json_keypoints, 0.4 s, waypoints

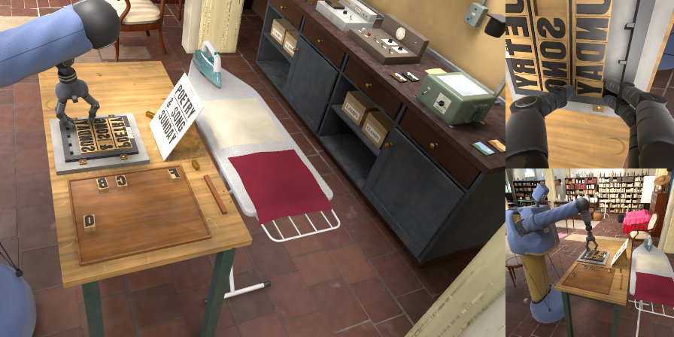R 558 229 922, 14 1 -99, -99 -2 -14, 53, tips 0 -39 177, 15 37 178, -15 36 177. Base. Camera 506 -1172 1917, 40 65 -64, 91 -38 18
{"arm": {"points": [541.3, 227.4, 1040.7, 593.8, 229.7, 926.9, 522.0, 228.0, 916.8], "thumb": [0.0, -38.6, 176.6], "index": [15.2, 36.9, 178.2], "middle": [-15.2, 35.9, 177.3]}, "base": [0.0, 0.0, 0.000]}

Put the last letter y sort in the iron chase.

{"arm": {"points": [548.6, 227.5, 1039.0, 601.9, 229.7, 925.4, 528.9, 228.1, 915.1], "thumb": [0.0, -39.1, 176.6], "index": [15.2, 37.3, 178.3], "middle": [-15.2, 38.4, 178.3]}}
